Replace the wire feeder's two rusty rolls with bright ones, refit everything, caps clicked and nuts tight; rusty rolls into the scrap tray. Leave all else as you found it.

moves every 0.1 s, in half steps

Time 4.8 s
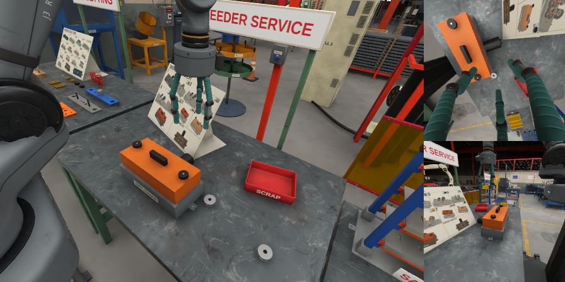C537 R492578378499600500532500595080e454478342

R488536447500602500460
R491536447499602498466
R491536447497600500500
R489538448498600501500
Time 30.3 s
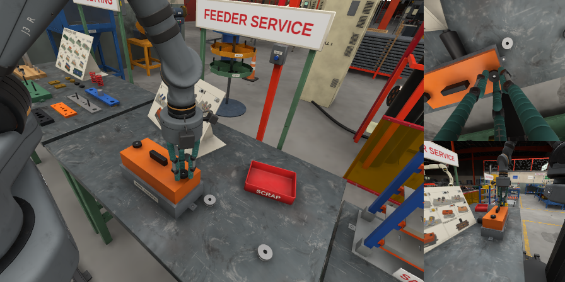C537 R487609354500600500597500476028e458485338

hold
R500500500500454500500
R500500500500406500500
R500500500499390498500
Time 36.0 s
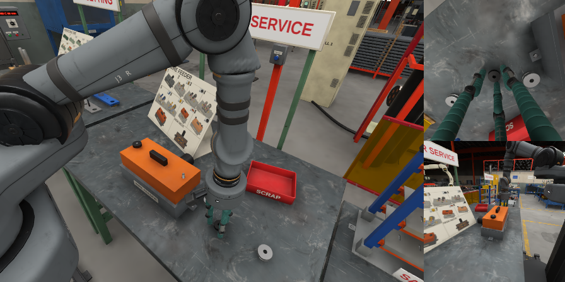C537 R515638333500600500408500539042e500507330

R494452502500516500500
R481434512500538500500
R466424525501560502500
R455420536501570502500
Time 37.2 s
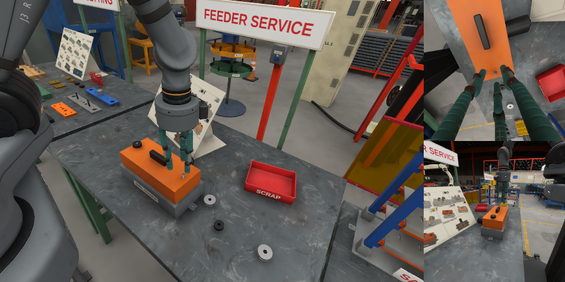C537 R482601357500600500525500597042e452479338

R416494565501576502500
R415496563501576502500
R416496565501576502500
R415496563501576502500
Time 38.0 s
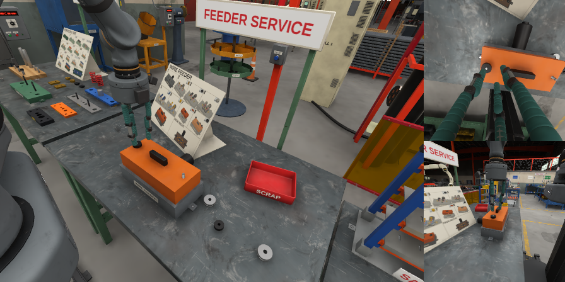C537 R447600384500600499598500520042e428482349

R477526520502530499500
R492520506500514500500
R498506501501504502500
hold
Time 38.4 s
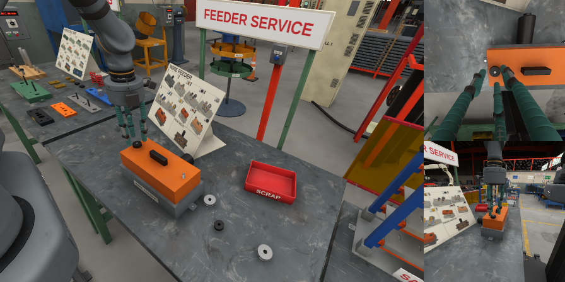C537 R443603386500600500600500506042e426484352

R502500499
hold
hold
hold
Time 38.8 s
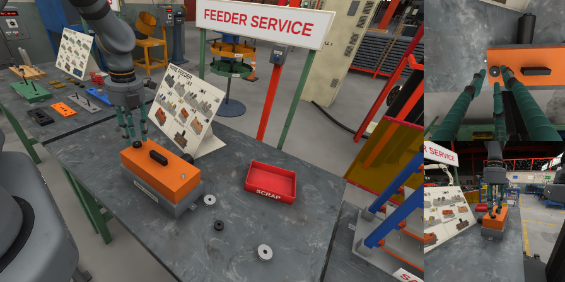C537 R443603386500600500600500506042e426484352

hold
R501508502500520500500
R503516500500540500500
R503518500500548500500
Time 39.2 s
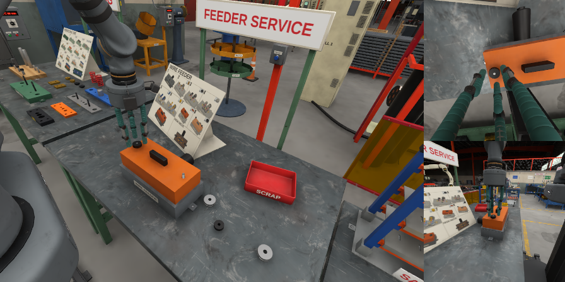C537 R444606386500600500599500487042e427485353

R500518500500546500500
R500518500500538500500
R500518500500526500478
R501512502500514500500
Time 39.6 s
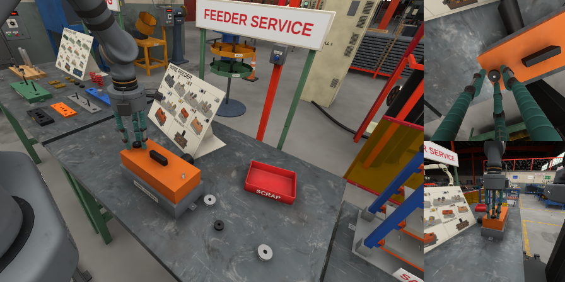C537 R444610386500600500593500462040e428488354

hold
hold
hold
hold
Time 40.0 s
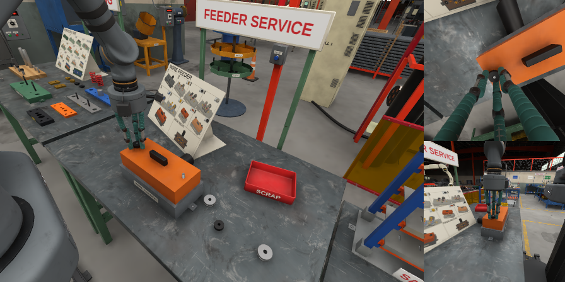C537 R444610386500600500592500462028e428489355

hold
hold
R500498500502498499490
hold
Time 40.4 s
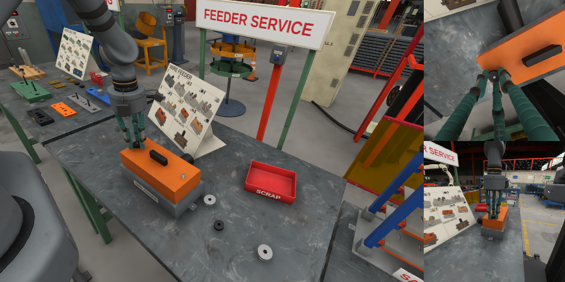C537 R444610386500600500593500462027e428488355

hold
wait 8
R500496500
hold
hold
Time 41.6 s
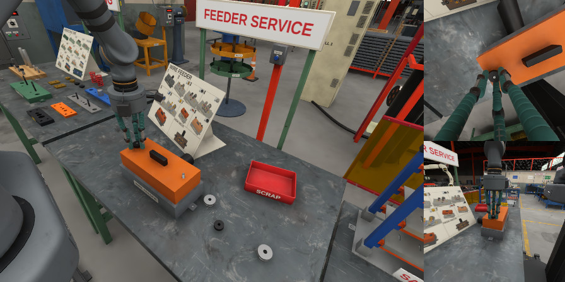C537 R444610386500600500593500462027e428488355

R500496500500452500500e498500497
R500496500500402500500
R500496500502384499500
R500496500502382499500
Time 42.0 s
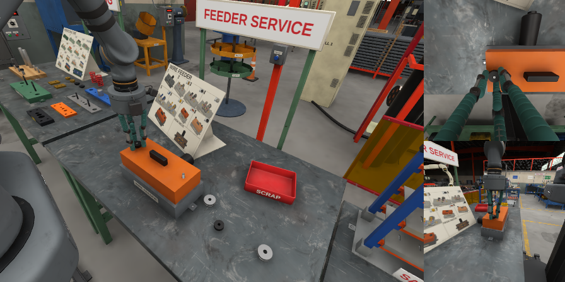C537 R444610386499600500598501520027e428488355

R500496500502382499500
R500496500502382499500
R500496500502384499500
R500496500502384499500
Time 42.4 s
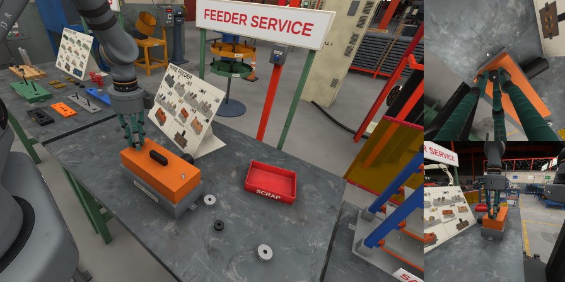C537 R444610386499600500546501589027e430487356

R500496500502384499500
R500496500502382499500
R500496500502382499500
R500496500502384499500
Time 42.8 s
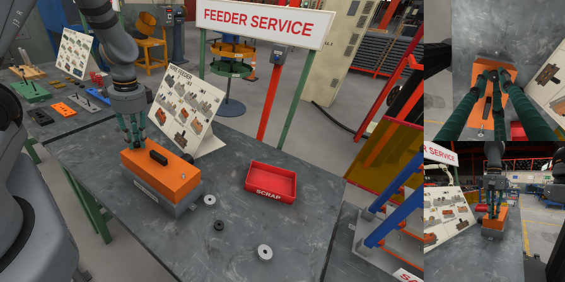C537 R444610386500600500460500592027e432485358

R500496500502382499500
R500496500502382499500
R500496500502382499500e502496499
R500496500502384499500
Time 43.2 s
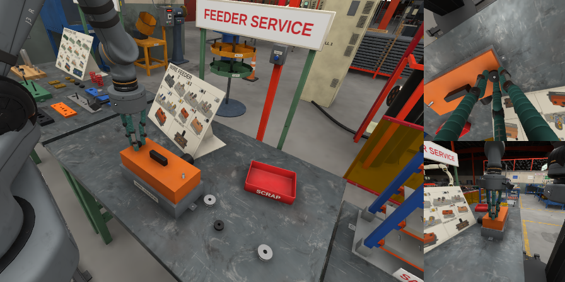C537 R444610386500600500407500537027e433484359

R500496500502384499500
R500496500502384499500
R500498500502382499500
R500498500502382499500
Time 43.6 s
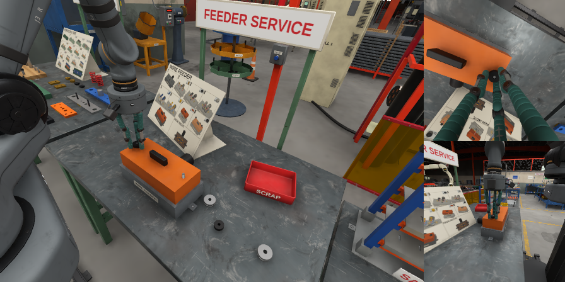C537 R444610386500600500419500441027e435483359

R500498500502384499500
R500498500502384499500
R500498500502382499500
R500498500502382499500
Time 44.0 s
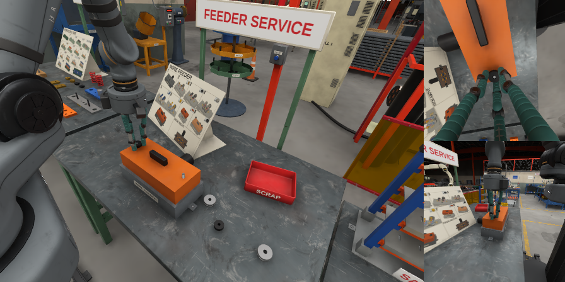C537 R444609386500600500495500400027e438483360

R500498500502384499500
R500498500502390499500
R500498500502432499500
R500498500502476499500
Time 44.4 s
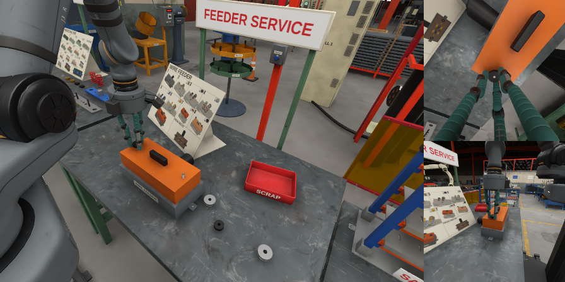C537 R444609386500600499563500422027e440483360

hold
hold
R500498500502550499511
R500498500502600499500e484500495
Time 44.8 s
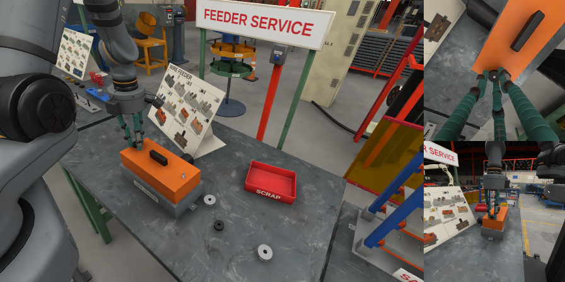C537 R444609386500600500553500415029e439482360

R500498500500618500500
R500500500500618500500
R501500502500618500500
R500500500500618500500
